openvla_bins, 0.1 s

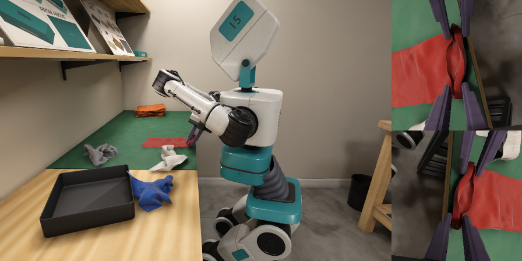R -6 31 1254, -45 89 -4, -89 -45 -9, 20. L -29 63 1152, -43 74 51, 89 45 9, 20. Base. Camera 443, 2 -95 -31

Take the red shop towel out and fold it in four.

129 125 127 128 128 128 41 129 125 127 128 128 128 39 128 128 128
